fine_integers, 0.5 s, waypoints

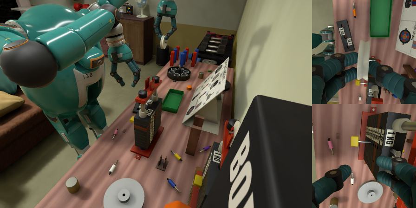R 368 -64 294, 22 3 -98, 96 14 22, 33, tips 0 -26 146, 12 24 147, -12 25 147. L 413 214 413, -3 0 -100, 100 -1 -3, 9, tips 0 12 145, 12 -14 146, -12 -14 146. Base. Camera 675 -569 623, -28 75 -60, 93 37 4
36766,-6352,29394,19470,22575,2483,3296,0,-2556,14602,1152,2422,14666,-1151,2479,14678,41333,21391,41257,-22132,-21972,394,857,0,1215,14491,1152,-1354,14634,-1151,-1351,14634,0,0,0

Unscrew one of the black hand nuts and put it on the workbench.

40515,-8724,35289,29296,11477,1555,3268,0,-2500,14588,1151,2411,14655,-1152,2477,14654,41339,21388,41223,-22129,-21969,401,0,0,-202,13805,1152,-54,14134,-1151,-51,14134,-14,7,-1
